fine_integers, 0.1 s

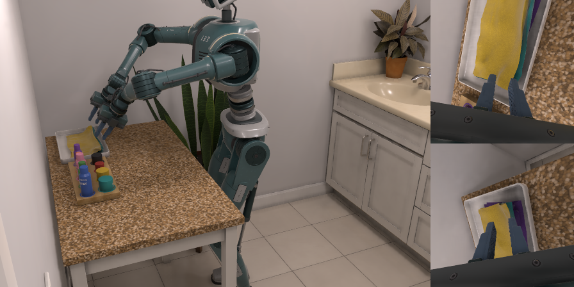R 579 -220 82, 56 -14 -82, -83 -17 -53, 22. L 541 -35 79, 56 -13 -82, -82 -17 -54, 22. Base. Camera 390 1714 785, -16 -90 -40, -98 18 -1
57901,-22027,8228,-20690,18269,-7796,2174,54141,-3516,7931,-20711,18065,-7735,2177,0,0,0

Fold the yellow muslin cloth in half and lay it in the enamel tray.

56682,-22169,9697,-20817,18261,-7770,2574,52926,-3678,9452,-20804,18112,-7716,2577,1,1,0
